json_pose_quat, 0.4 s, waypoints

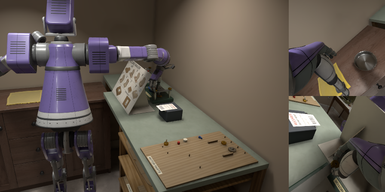R 273 -574 109, 0 0 -100, -63 77 0, 20, tips 14 30 124, 24 65 125, 6 65 124, -10 40 64. L 496 175 245, 0 0 -100, -100 0 0, 96, tips 15 12 123, 21 -106 124, 4 -106 125, -13 -107 122. Base. Camera -1251 -187 725, 90 -18 -39, -18 -98 4
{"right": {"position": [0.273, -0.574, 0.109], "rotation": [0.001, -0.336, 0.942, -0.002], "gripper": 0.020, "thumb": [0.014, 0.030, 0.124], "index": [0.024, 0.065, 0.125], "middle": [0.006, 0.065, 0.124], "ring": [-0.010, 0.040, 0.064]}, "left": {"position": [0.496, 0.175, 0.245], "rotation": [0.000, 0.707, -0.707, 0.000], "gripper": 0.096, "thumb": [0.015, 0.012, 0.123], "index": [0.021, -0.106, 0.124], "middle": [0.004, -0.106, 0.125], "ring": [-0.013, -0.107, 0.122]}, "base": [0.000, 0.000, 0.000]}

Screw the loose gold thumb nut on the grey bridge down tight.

{"right": {"position": [0.271, -0.575, 0.109], "rotation": [-0.001, 0.070, 0.998, -0.002], "gripper": 0.003, "thumb": [0.017, 0.044, 0.120], "index": [0.022, 0.056, 0.122], "middle": [0.005, 0.059, 0.122], "ring": [-0.010, 0.041, 0.059]}, "base": [-0.001, 0.000, 0.000]}
